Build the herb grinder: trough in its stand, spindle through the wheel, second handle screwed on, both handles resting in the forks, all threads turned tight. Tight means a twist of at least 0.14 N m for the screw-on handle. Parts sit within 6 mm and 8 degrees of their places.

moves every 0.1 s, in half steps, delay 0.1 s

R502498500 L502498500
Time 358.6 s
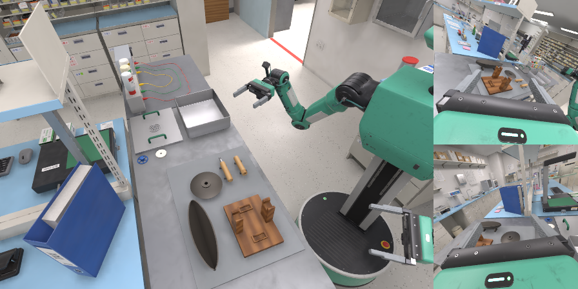C546 R519650455423507436437505577110e608725508 L595662321406507532529473592110e708728304

R502494500 L502494500
R504486501e500488500 L504486501e500488500
R504472501e502474498 L504474501e502474502
R504460501e502462498 L504462501e502462502
R504452501e496456501 L504452501e498456498
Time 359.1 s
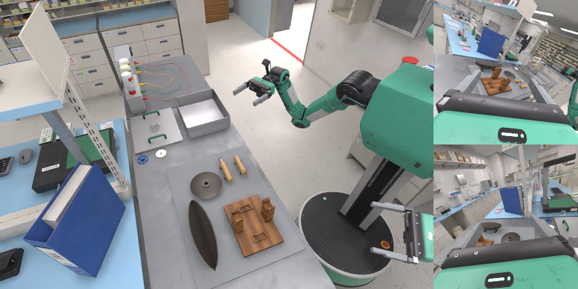C546 R519646455423507437437505577110e607723509 L595658321406507532529473592110e708725304

R502442500e487450504 L502442500e491452493
R502446498e491452503 L502448500e495452495
R502450500e496454501 L502452500e496454497
R504454501e500456500 L504454501e500456500
R504454501e500456500 L504454499e500456500
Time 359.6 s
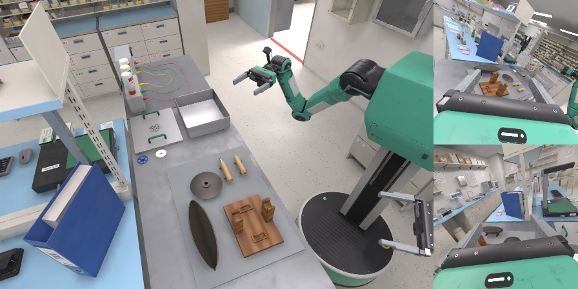C546 R519633455423507437437505577110e606710509 L595645321406507532529473592110e707713303

R504454501e500456500 L502454498e500456500
R504454501e500456500 L502456500e500458500
R502454500e500456500 L504456501e500458502
R502456500e500458500 L504456501e502458502
R504458501e502458498 L504456501e502458500
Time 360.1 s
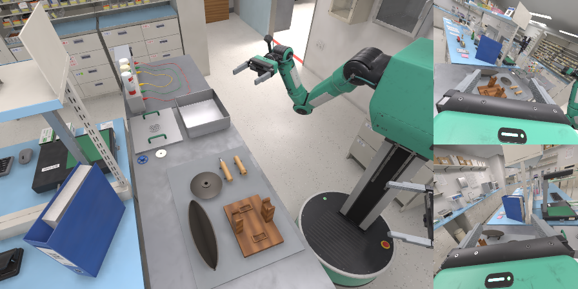C546 R519622456423507437437505577110e606699509 L595633321406507532529473592110e707702303

R504458499e502458498 L502458500e500458500
R504454499e500458500 L502456500e500458500
R502454500e498456500 L502456500e500456500
R502458500e502458498 L504458501e502458502
R504466501e509464495 L504466501e507462507
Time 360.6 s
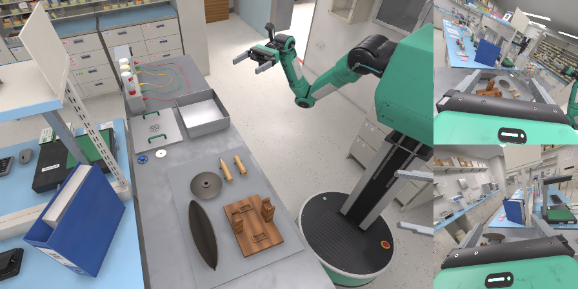C546 R519611455423507437437505577110e606688509 L595622321406507532529473592110e707690303

R504476501e511474494 L504476501e509472507
hold
hold
hold
hold
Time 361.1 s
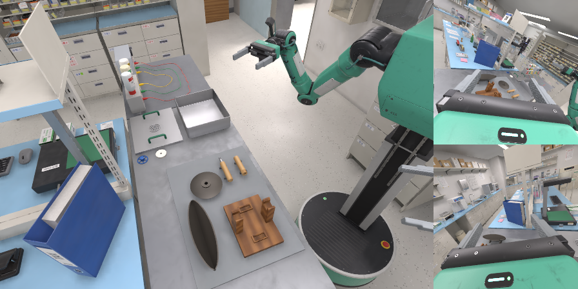C546 R519607455423507437437505577110e608682508 L595619321406507532529473592110e708685304

hold
B501499499
B504493494
B510483486
B517472477
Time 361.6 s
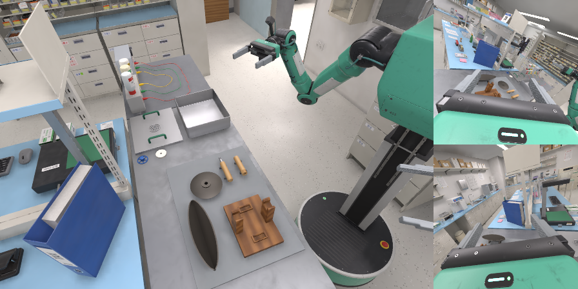C546 R519606457422507437438505578110e607682509 L593618322406507533530473591110e707685304

B523462468
B528453461
B531446456
B533443453
B532443452
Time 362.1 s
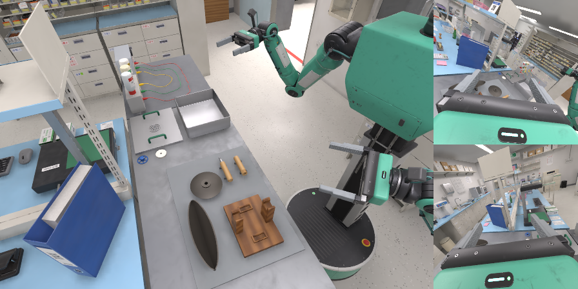C546 R500607489415507448448505585110e596682527 L556619346411507545542473587110e670685311

R508496502 B532445454
B529450458
B525457464
B520466471
B514477480
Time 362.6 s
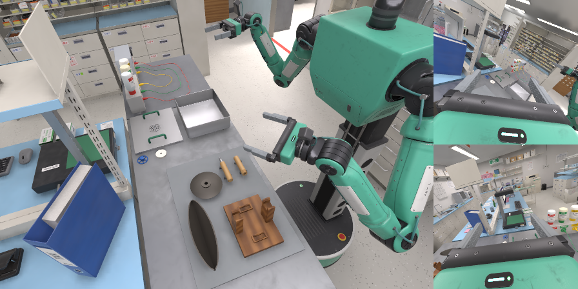C546 R485608529408507461462506592110e586682552 L518619379419507558554473579110e625685327

B507488490
hold
hold
hold
hold
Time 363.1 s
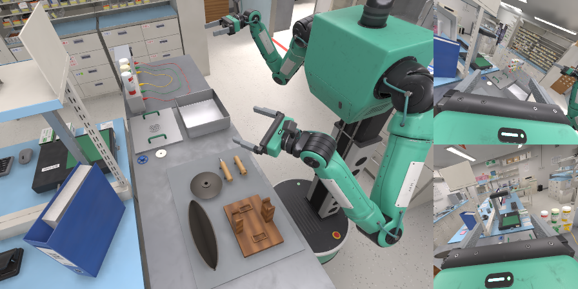C546 R485606535407507464464505593110e584682558 L514618384420507560557473578110e616684332

hold
hold
hold
hold
hold
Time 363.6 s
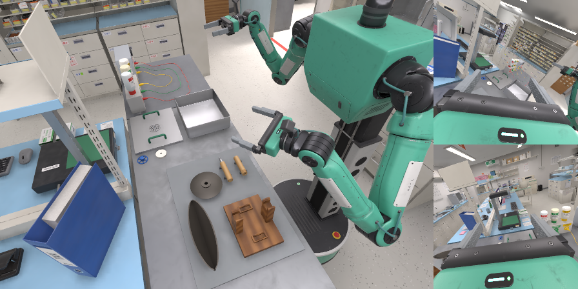C546 R484607536407507464464505593110e584682558 L513619385420507560557473578110e615684332

hold
E504501
E524508
E555519
E585530
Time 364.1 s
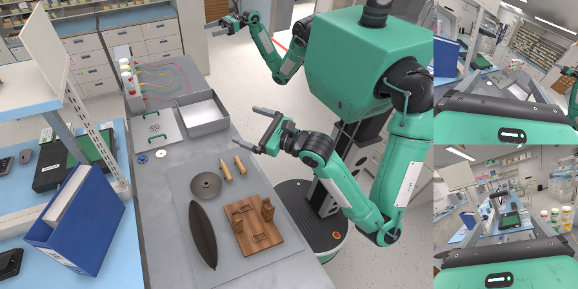C546 R484607536407507464464505593110e584682558 L513619384420507560557473578110e615684332

E600535
E593532
E566523
hold
hold
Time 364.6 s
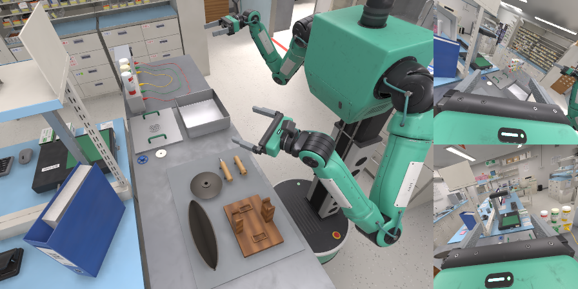C546 R484607535407507464464505593110e584682558 L513619384420507560557473578110e615684332

hold
hold
hold
hold
R502502488503496499490 L500502494498502499490
R499510472505492498500 L498508489496504499500
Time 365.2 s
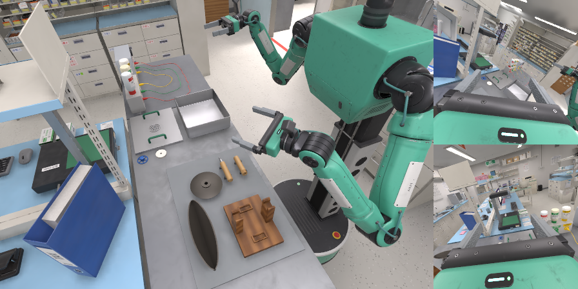C546 R484607535407507464464505593110e584682558 L513619384421507560557473578108e615684332

R499518451510486495500 L494516481492506497500
R496524435515482495500 L490524475489506496500
R494532417519476494500 L488530468485508495500
R493538408520474492500 L485534465484512492500
R493540402522472491500 L484536462482512491500
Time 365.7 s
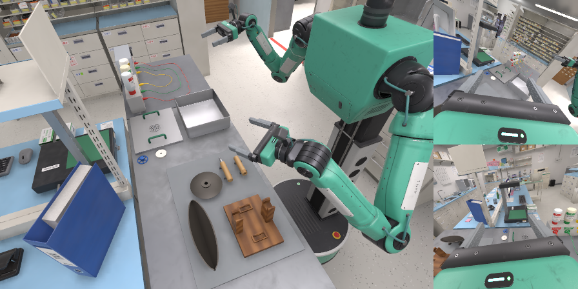C546 R482614519414516451450496586100e583680561 L510625378425516564561478577100e616681326

R494542400523470489500 L483538460482512491500
R495542398523468489500 L485538460481512493500
R496542401523468489500 L485538460481512493500
R496542399523470489500 L485538460482512491500
R496542401522470491500 L483536460482512491500
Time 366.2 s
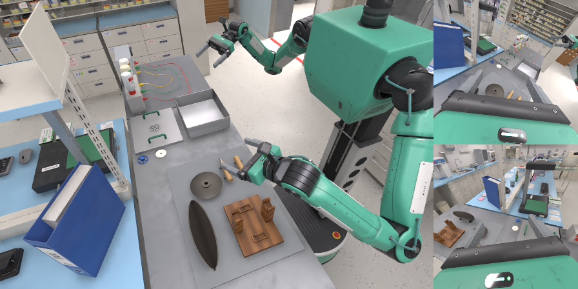C546 R480625493432535436428485568100e572672569 L505635368434532568568486572100e615673317

R494542400522468491500 L483538458481512493500
R494542400523468489500 L483538458481512493500
R496542401523470489500 L485538460482512491500
R495542402522470491500e398476459 L485538460482512491500
R495542402522468491500e400494436 L485538458482512491500
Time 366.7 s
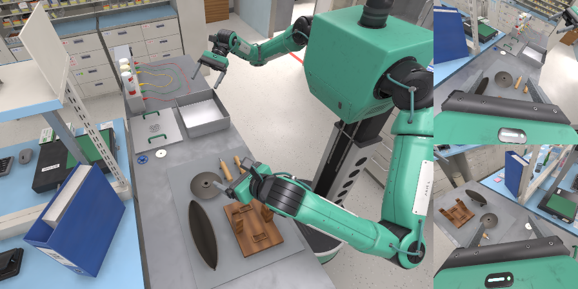C546 R478637467454555430412481543100e550659571 L500645358445548568575492566100e611667312

R496540401523468489500e402502420 L485538458481512493500
R497540403523468489500e408504409 L483536458481512493500
R497538403522470491500 L483536458482512491500
R496540405522470491500 L485536458482512491500
R496540405522470491500 L485536458481512493500
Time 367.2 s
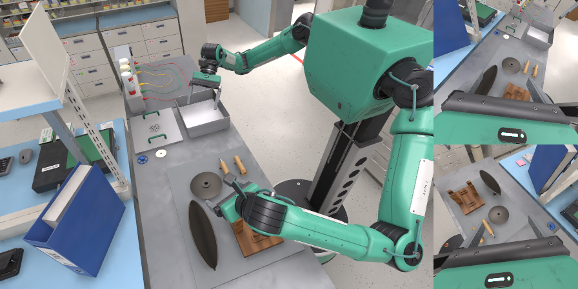C546 R476648442479572434402483513100e526659551 L495656347457562565581496558100e605661309

R496540407522470491500 L485536458481512493500
R496538407521472490500 L483536460481512493500
R494540406518474492500 L483536460481512493500
R492540406517476494500e463490386 L485538460482512491500
R492540404517478495500e470488385 L485536458482512491500
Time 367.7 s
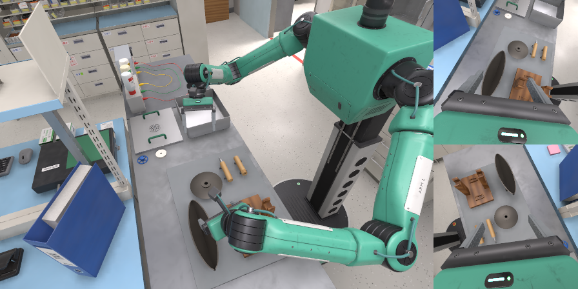C546 R473660417501585447401492485100e510657524 L490666336468575558587500548100e597655307

R493540404515482495500e475484387 L483536458481512493500
R491540403512484496500 L483536458481512493500
R491540403510488497500 L485536460481512493500
R489540402507492498500 L486536463481510493500
R488540404504494499500 L486538467483508494500
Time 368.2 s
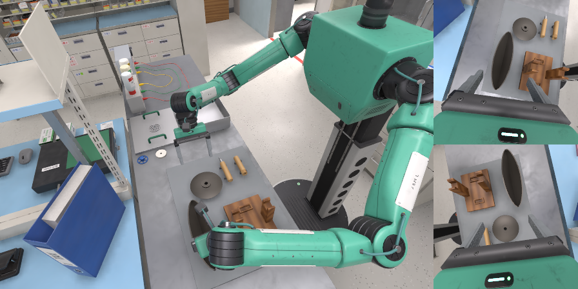C546 R471671391512590459405499469100e505652495 L486676324480585548592500538100e589649308

R487542406 L488544474487508495500
R488550415500500500500 L491548484489506496500
R492560427 L493552495492504497500
R495568443e526502429 L495554502494502498500e483516524
R498570459 L497554508
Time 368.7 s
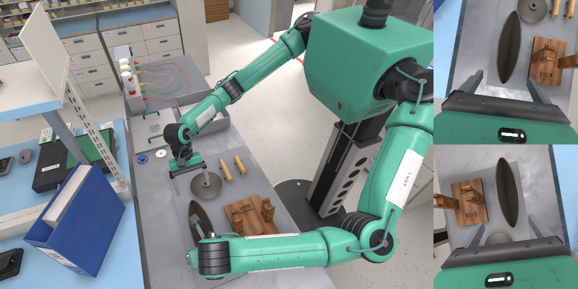C546 R468685368514591461406501467100e507647471 L483689319486590541594500533100e583647310

R501568473 L499546508
R501552485 L500534506
R502538494 L502522507
R500520500 L501510504
R501510503 L501504503
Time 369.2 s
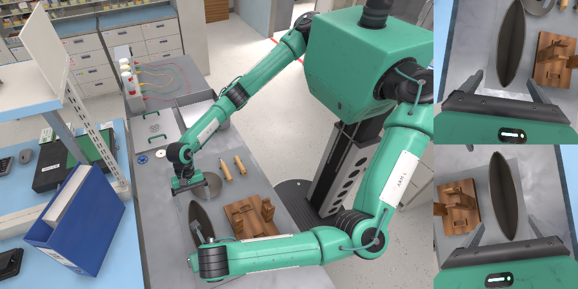C546 R467699362514591461406500467100e512649462 L482699320486591540594500533100e582651314

hold
hold
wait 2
L503496503
R504494508 L504494506
hold
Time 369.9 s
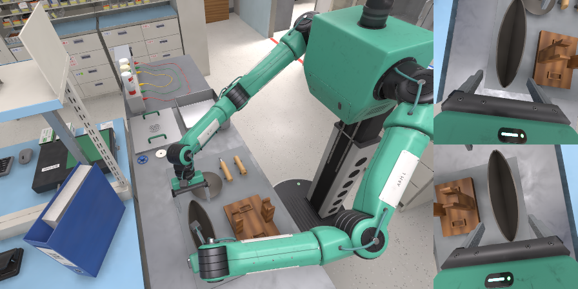C546 R467700362514591460405500467100e512650462 L482700320486591540594500533100e582651314

hold
hold
hold
R501504503500500500494 L501502509500500500494
R501510503 L501508515
R503522503 L501518522
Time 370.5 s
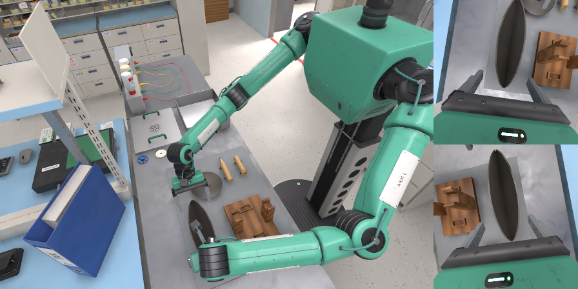C546 R467700362514591460405500467094e512650463 L482700320486591540594500533094e582652314

R501530503 L497526525
R501538503 L497536525
R501540503500498500500 L498542523
R504540501 L499544519
R504534501 L498540516
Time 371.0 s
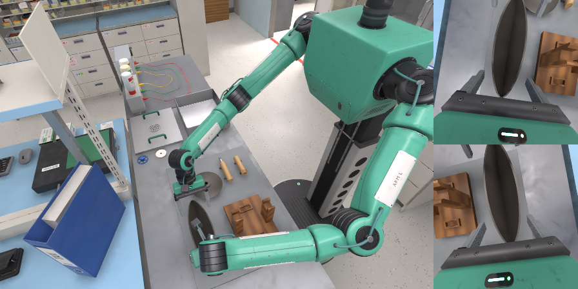C546 R467709362514591461406501467094e514651460 L481708326486591540594499533094e582655317

R502526501 L500532511
R502518501 L501524509
R504512501 L500514506
R503506503 L501508504
R503502503
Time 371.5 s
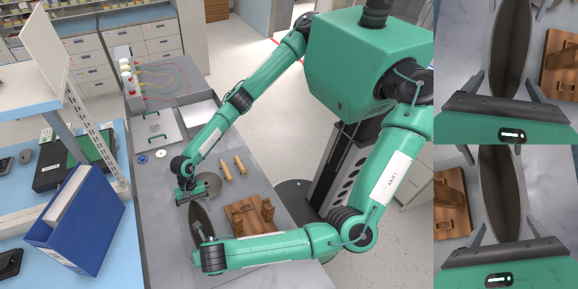C546 R467716361514591461406500466094e516652457 L481716328486591540594500533094e581657320

L503500503
hold
R501496503497500501460 L501498503499498502460
R501498504497500501460 L501496503499498502460
R502498505500500500460 L501496503500500500460
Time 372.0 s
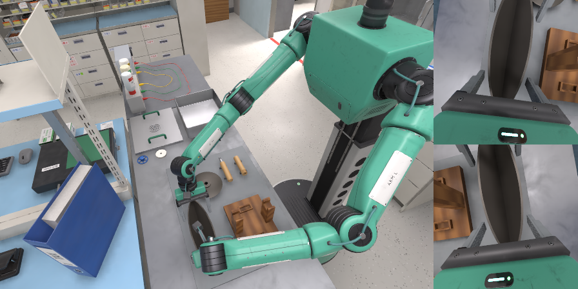C546 R467716361514591460406500466088e516652457 L481717328486591540594500533084e581658320

R502498505500500500460 L503496503500502500490
R502498505500500500490 L503496503500500500490
R502498505500500500490 L503496503500500500490
R502498505500500500490
hold
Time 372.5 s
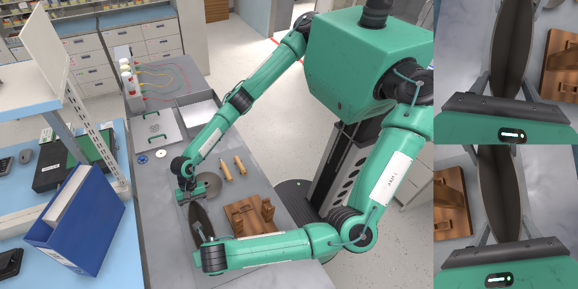C546 R467716361514591460406500466072e516652457 L480717328485590540594500534073e581658320

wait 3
R505490504 L503490503
R507482505 L505480504
R509464505 L509462503
R512444507 L513444505
R518430509e489498517 L517426506e507490486
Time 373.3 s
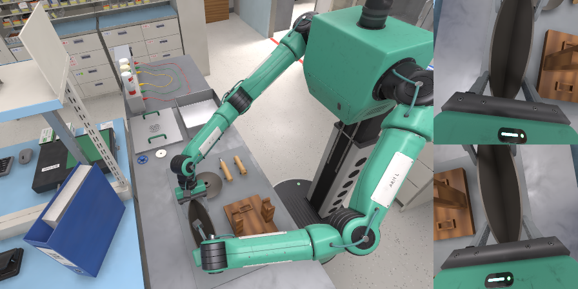C546 R468713362515591461406500466072e515653459 L481713328486591540594500534073e582657318

R522418510e489498519 L523418508
R528414512 L528416510
R534416512 L536418511
R543420516 L546422515
R553426517 L553428517
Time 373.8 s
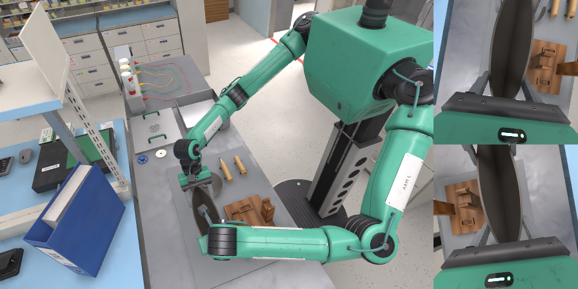C546 R475694364514591461406500467072e512653467 L488694330485591540594500534073e589655312

R565436521 L565438519
R572446524e504518525 L573448522
R578460526 L578460524
R581470528 L582470526e558506481
R583480528 L584480526
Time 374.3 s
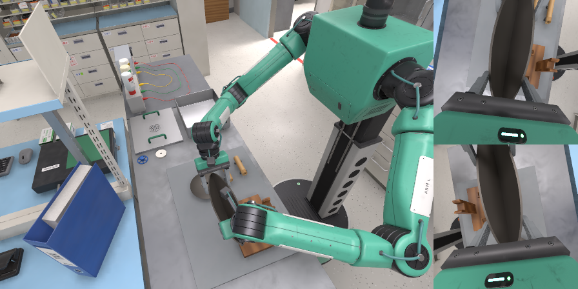C546 R492681369513591460406500467072e511657476 L505682335485591539594500534073e603654304

R583490528 L583490528
R576502525500496500500 L576502525
R566516522 L566516522
R551532518e524532515 L551532518
R538544514 L536544513
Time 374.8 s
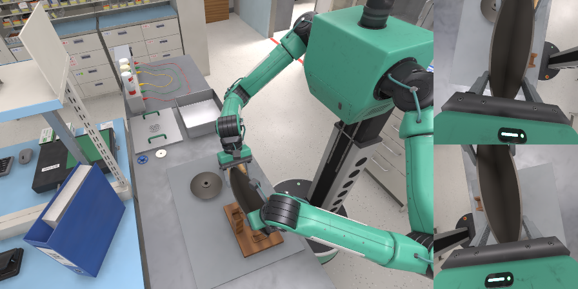C546 R511682375513591460406500467071e515664483 L524683341485591540594501535072e620654300

R524548511 L522548510
R514542507 L514544507
R511532506 L511534506
R507520505 L507522505500504500500
R505510504 L505510504
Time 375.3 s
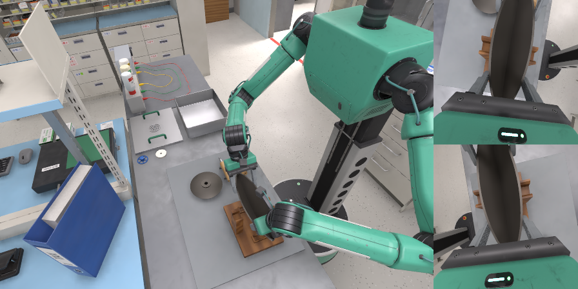C546 R515694376514591461406500467071e520671487 L529695342485590540594500534072e627657301

R503502503 L503502503
hold
R503494503498496499500
hold
hold
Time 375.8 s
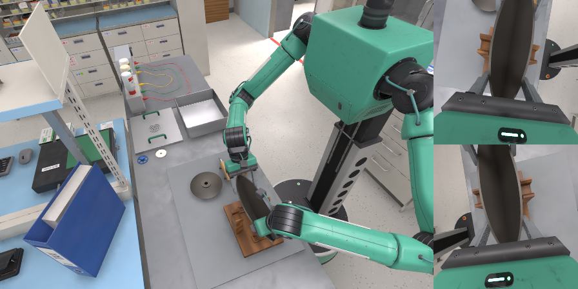C546 R516696376514591461406500466071e521671487 L529697342486591540594500534072e628657301

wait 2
R501502503 L501502504
R501510503 L501510504
R501522503 L502522505
R501530503 L503530503
R503536503 L503536503
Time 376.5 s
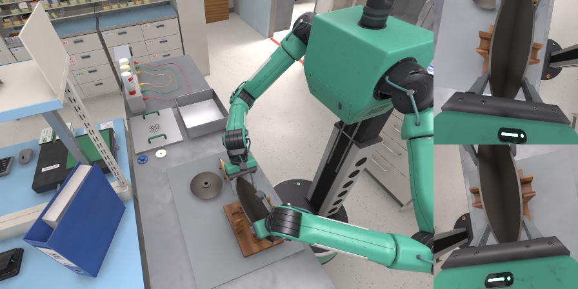C546 R515700376514591460406500466071e521672488 L529701342486591540594500534072e628658302

R503536503 L501536503
R501534503 L501532503e496520516
R501528503 L501528503500502500500e497518514
R502520505 L502520505
R503514503 L503514503
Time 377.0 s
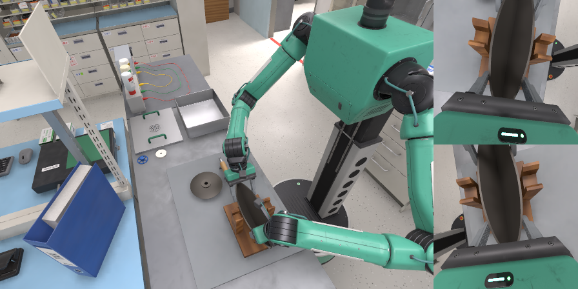C546 R515710376515591461406500466071e524675489 L528711342486591540594500534072e629662305

R503508503 L503508503
R503502503 L503502503
R501498503 L501498503
hold
hold
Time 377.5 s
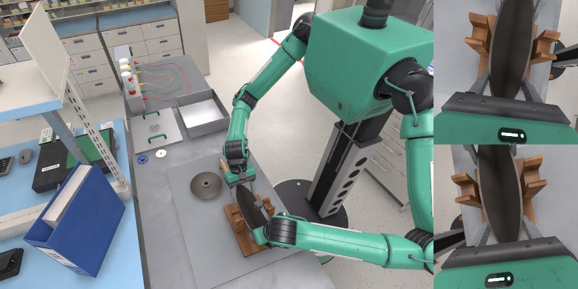C546 R515712376515591460406500466071e525675489 L528713342486591540594500534072e629663305

R502500501500500500521 L501502503500500500519
hold
hold
hold
R501496504 L503496503
R500488506 L503490503
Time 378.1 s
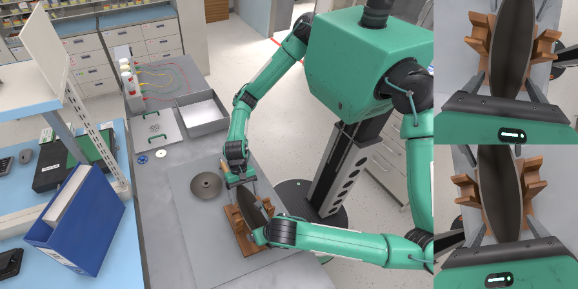C546 R515713376515591460406500466092e525675489 L528713342486590540594500534091e629663305

R498476510 L503482499
R494462517502502501500e494494506 L503468497
R489454526502506501500 L503456497
R479452535504514499500 L503446499
R471456545507520498470 L501440504
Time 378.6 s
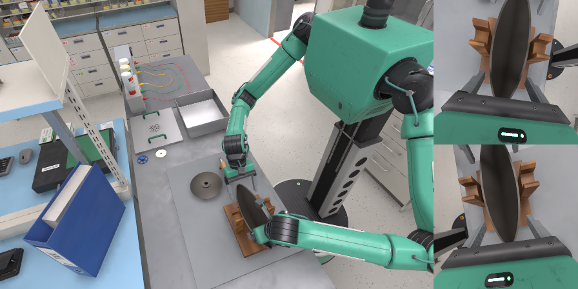C546 R514706379514591461405500468092e523674490 L529708342486591540594500534091e629661304

R464464546510526497500 L497438514
R460476545510530495500 L494442523500500500464
R460488541512532496500 L489454536
R458498538512534496500 L484464550
R460504534514536497500 L480476561498500499500
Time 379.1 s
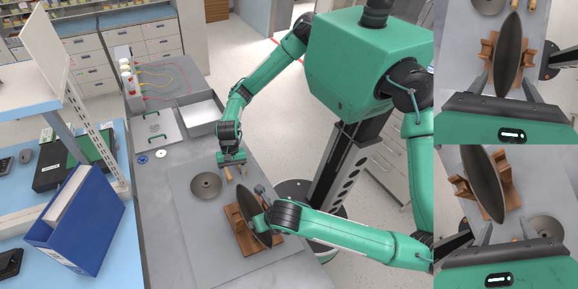C546 R504698389507594466400505491062e520671496 L527694345486591540594500534066e625658302

R461506531512536496500e501500496 L478484566
R461506526512536496500 L477490570
R463510527514536497500 L478494573e450528533
R463508527514536497500 L477494575e448528537
R463508527512536496500 L477496575e448524538
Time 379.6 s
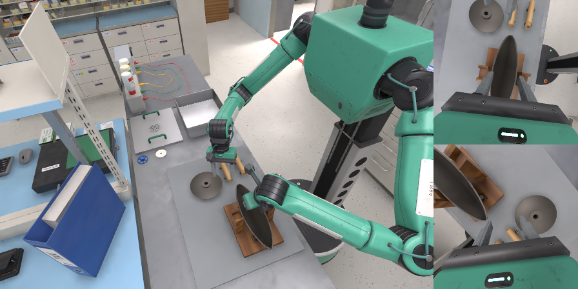C546 R494700397501597475403508525062e519671497 L522690362486591539594500534055e613663308

R463508527512536496500 L478498573498500499500e448520537
R463510527514536497500 L482502574
R465516526514536497500 L483504575
R466524524513536498500e490488492 L486506574
R471538521511536498500e486484497 L490508575498500499500
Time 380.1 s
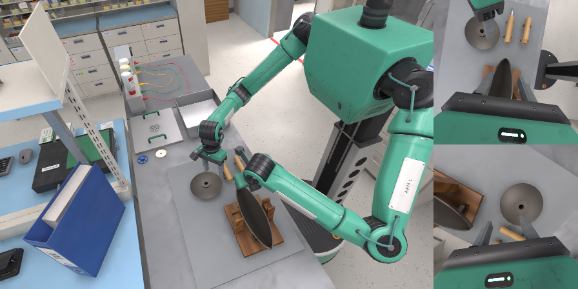C546 R483703403499599487417506556062e518670495 L516690381486591538594500534055e601668317

R474548520512536496500 L490510573
R479554518512532496500 L492512567
R484550513510526497500 L494510557497500501500
R490540509506520500500 L498506542
R494528506504514499500 L499504527
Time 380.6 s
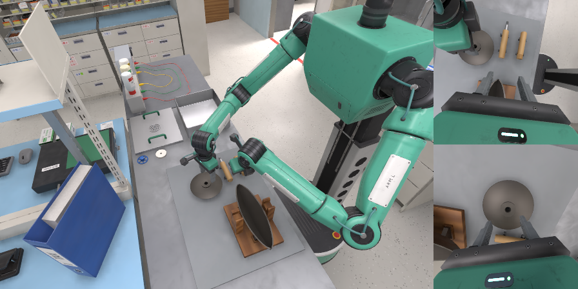C546 R477716407500600498437502578062e518669492 L513693398487592537594500534055e592672327

R497514503 L501502515
R499506502502504501500 L501500509
hold
R501498503500500500500 L501498503
hold
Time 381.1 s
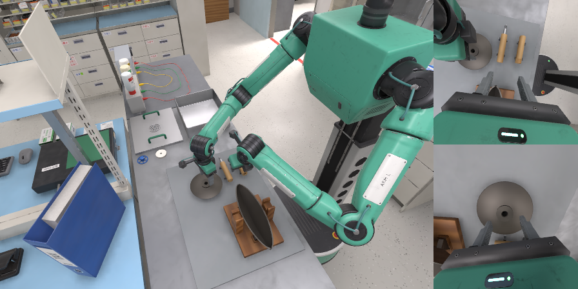C546 R475720408500600500443500582062e518670491 L512694403487592537594500534055e590673329

hold
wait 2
R503498499
R503500499 L503500499
hold
hold
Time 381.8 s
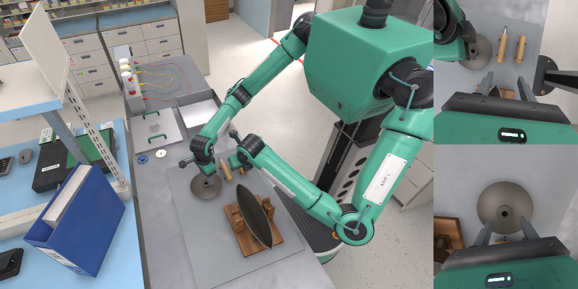C546 R475720408500600500443500582062e518669491 L512694402486592537594500534055e590673329

hold
R500504500500500500494
R499512497
R498522495
R496528494
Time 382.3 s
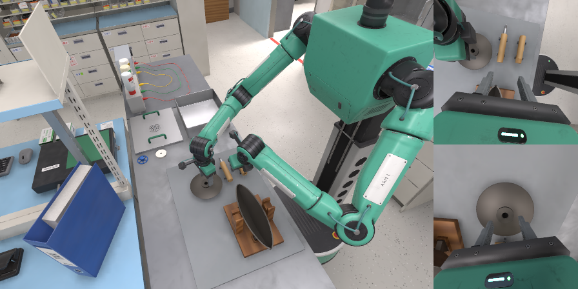C546 R475722408500600500443500582056e518670490 L512694402486592537594500534055e591673329

R497528497
R499524497
R500518500
R500510500
R500508500
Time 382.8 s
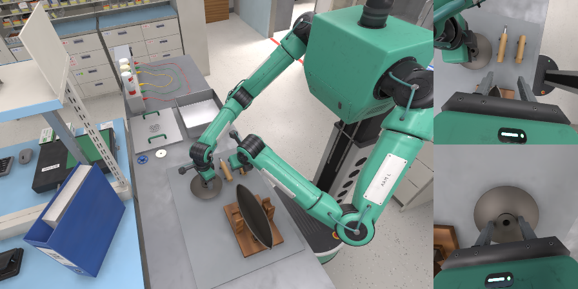C546 R474728406500600500443500582056e519670488 L512694402486592537594500534055e591673329

R500510500
R500510500498500499460
R499510502498500499460
R502510501498500499460
R504510501499500497490
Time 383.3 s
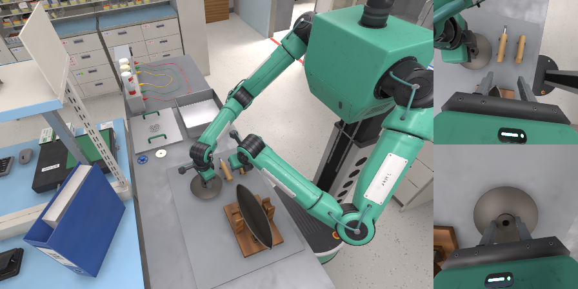C546 R473728407499600501443499582043e519670488 L512694402486592537594500534055e591673329

R504510501499500497490
R504510499498500499490
hold
hold
hold
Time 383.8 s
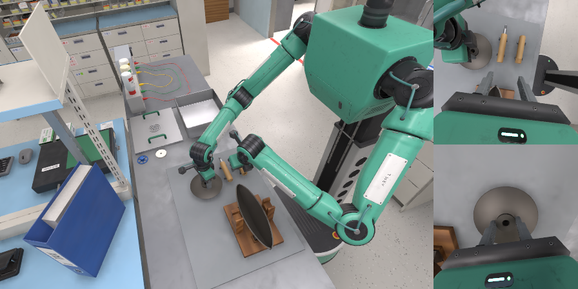C546 R473728407499600500443499582044e519670488 L512694402486592537594500534055e591673329

hold
R502504501 L497504508
R502498501 L493510514e491510518
R496484505 L487520525
R490468511497500501500 L481526534
R478446520496500505500 L478532543
R471426528494500506500e483484524 L478538549
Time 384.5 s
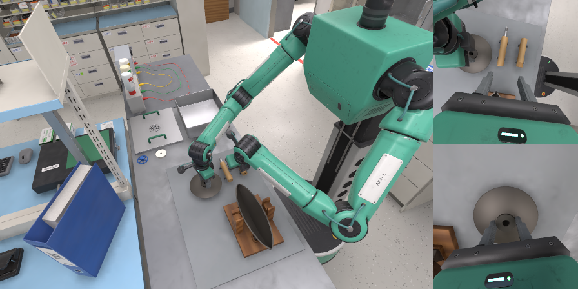C546 R472727407500600500443500582044e518670489 L509698407487592537594500534055e588675334

R462420535494500506500 L475542552
R456422539492500505500 L475544551
R455422543491500507500 L475544546
R458420544488500509500 L476544542
R463418548488500510500 L480540537
